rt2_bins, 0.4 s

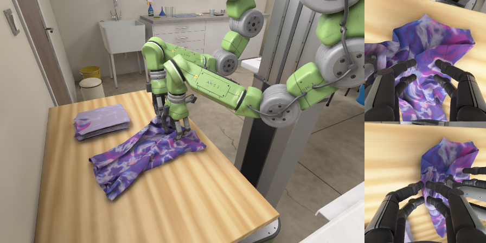R 352 -130 74, -2 26 -97, -8 96 26, 0, tips 19 -8 144, 18 8 143, -18 9 144, -18 -8 143. L 334 -28 53, 3 -8 -100, -32 94 -8, 37, tips 18 27 147, 18 -26 146, -18 -27 146, -18 27 147. Base. Camera 508 552 518, -27 -78 -57, -95 32 1

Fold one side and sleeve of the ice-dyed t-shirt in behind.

0 128 128 128 128 128 128 255 128 128 128 128 128 128 128 128 128 128 128 128 128 127 116 128 128 128 179 128 128 128 128 128 128 128 128 128 128 128 128 128 128 128
